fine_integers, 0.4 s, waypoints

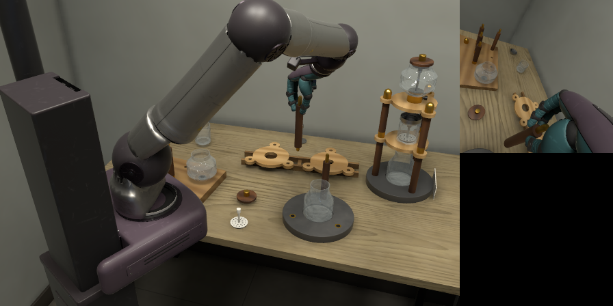R 535 -4 312, 1 2 -100, 26 97 2, 12, tips 15 32 124, 24 58 125, 6 60 125, -10 44 56, -22 42 51. Base. Camera -327 -701 848, 56 64 -52, 74 -68 -3
53474,-406,31152,4055,31115,255,1200,1502,3219,12396,2361,5835,12527,587,6004,12546,-1009,4351,5578,-2214,4216,5095,0,0,0

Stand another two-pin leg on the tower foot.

52834,-11395,29533,5049,30967,222,0,1611,4358,12082,2295,5268,12348,585,5402,12246,-1037,4284,5597,-2156,4172,5104,0,1,0
